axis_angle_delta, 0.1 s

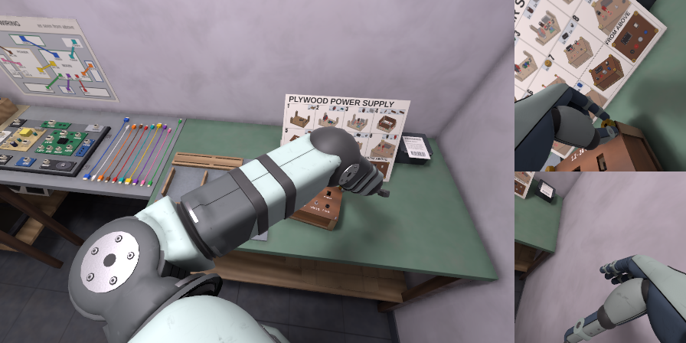R 332 -455 549, 0 0 -100, 100 0 0, 81, tips 13 -10 103, 18 89 104, 3 90 105, -11 90 102. L 638 158 95, 0 0 -100, -84 -55 0, 4, tips 13 -28 105, 14 -51 106, 5 -38 59, -9 -35 51. Base. Head 43 52. Camera 109 49 765, 45 42 -79, 69 -73 0

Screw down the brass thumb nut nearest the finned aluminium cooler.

right position: 0.0 0.0 0.0
left position: -0.1 0.1 -0.1; rotation: 0.00 0.99 0.13 0.1; gripper: 0.0; thumb: -0.3 -1.2 -0.3; index: 0.4 1.3 -0.4; middle: 0.0 0.0 0.0; ring: 0.0 0.0 -0.1
